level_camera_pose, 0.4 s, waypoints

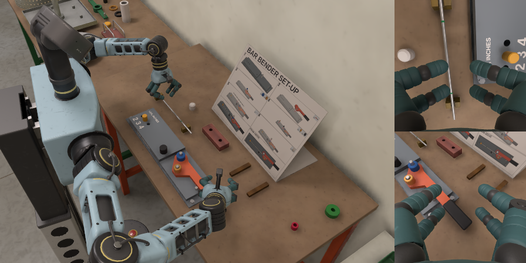R 71 981 682, 14 57 81, 99 0 -17, 47, tips 19 -32 131, 19 31 131, -19 30 131, -19 -31 131. L -128 1044 1153, 10 96 -25, -89 -3 -46, 23, tips 19 18 109, 19 -21 110, -19 -21 110, -19 20 110. Base. Camera 1145, 0 73 68, 100 0 0
R518745421514557581599500483047t500500500i500500500m500500500r500500500 L468761538510596475411497454023t500500500i500500500m500500500r500500500 B500500500

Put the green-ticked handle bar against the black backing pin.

R518745421513557581599500483047 L467777552500600499415499447009t500495498i500508496m500508496r500492497
